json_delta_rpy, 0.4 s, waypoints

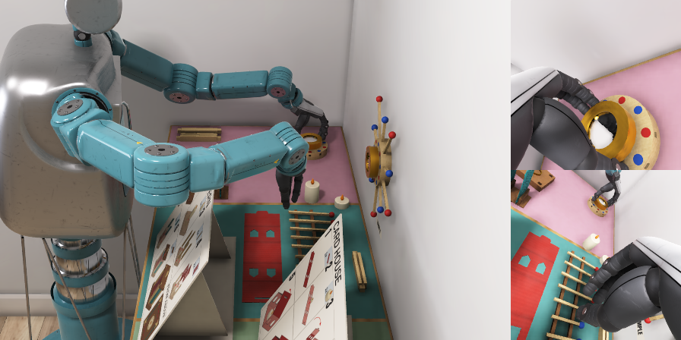R 491 -269 191, -1 0 -100, 45 89 0, 12, tips 15 33 125, 21 60 125, 4 60 125. L 669 249 42, -1 -2 -100, -92 -38 2, 76, tips 15 -1 124, 21 -92 125, 4 -92 125. Base. Camera 191 -1539 1067, 15 84 -52, 99 -17 1

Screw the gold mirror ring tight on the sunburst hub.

{"right": {"position": {"x": 0.1, "y": -0.2, "z": -0.2}, "grip": 0.13, "thumb": {"thumb_x": -0.1, "thumb_y": 0.1, "thumb_z": 0.0}, "index": {"index_x": 0.0, "index_y": 0.2, "index_z": 0.1}, "middle": {"middle_x": 0.0, "middle_y": -0.3, "middle_z": -0.2}}, "left": {"position": {"x": 0.6, "y": 0.0, "z": -0.3}, "rotation": {"roll": 0.5, "pitch": -0.2, "yaw": 40.3}, "thumb": {"thumb_x": -0.2, "thumb_y": -0.2, "thumb_z": 0.0}, "index": {"index_x": 0.1, "index_y": 0.3, "index_z": 0.0}, "middle": {"middle_x": 0.0, "middle_y": -0.4, "middle_z": 0.0}}}
